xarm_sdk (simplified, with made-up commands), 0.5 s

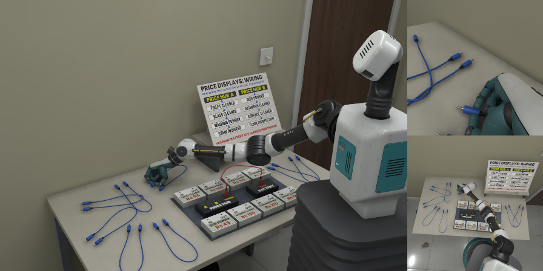R 578 -562 -4, 32 38 -87, 76 -65 0, 1, tips 18 34 105, 19 57 107, 6 44 73, -10 40 65, -21 39 58. Base. Camera 719 861 899, -22 -88 -42, -97 24 2
arm.set_servo_cartesian([577.8, -562.1, -4.3, -179.7, -30.0, 49.6])
arm.set_gripper_position(10)
arm.move_thumb(17.7, 34.1, 105.2)
arm.move_index(18.6, 56.6, 106.7)
arm.move_middle(6.3, 43.8, 72.7)
arm.move_ring(-9.6, 40.1, 65.0)
arm.move_little(-21.3, 38.9, 58.3)
base.move(0.0, 0.0, 0.0)

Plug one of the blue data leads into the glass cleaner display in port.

arm.set_servo_cartesian([577.0, -561.9, 7.5, -179.6, -30.1, 49.5])
arm.set_gripper_position(0)
arm.move_thumb(18.0, 36.5, 104.5)
arm.move_index(18.7, 53.3, 105.7)
arm.move_middle(6.4, 43.9, 66.8)
arm.move_ring(-9.5, 40.0, 59.0)
arm.move_little(-19.9, 38.9, 54.1)
